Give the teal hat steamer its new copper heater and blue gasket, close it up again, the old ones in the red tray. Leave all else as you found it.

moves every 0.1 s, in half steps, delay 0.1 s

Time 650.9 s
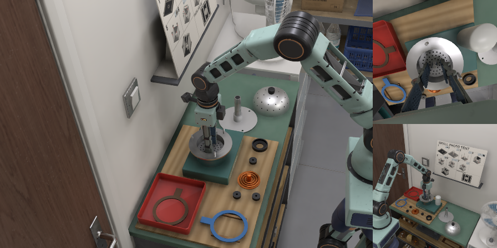C544 R496804539501600500531500595032e551676502

R500498500500500500468
hold
hold
hold
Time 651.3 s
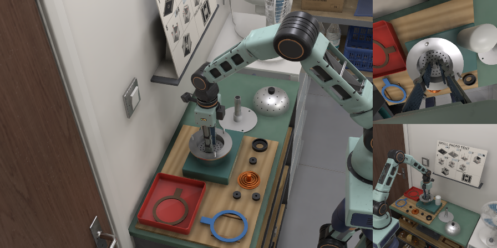C544 R496804539501600500531500595018e551676502

hold
hold
hold
hold
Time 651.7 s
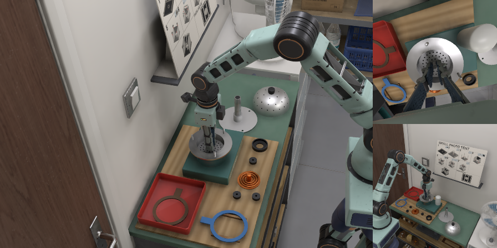C544 R496804539501600500531500595013e551676502

R500476500
R500450500
R503422502
R510410507
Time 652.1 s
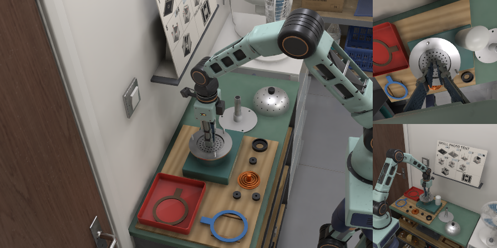C544 R496797539501600500531500595013e553674501

R530420520
R550440536
R568474550
R577500557
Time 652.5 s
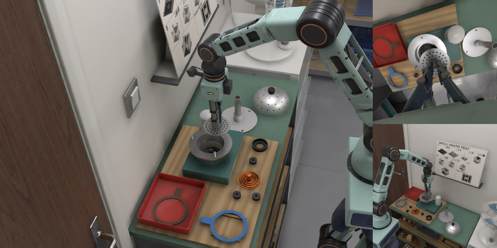C544 R503781545500600500531500595013e563667500

R582522558
R579534555
R575542553
R571548552
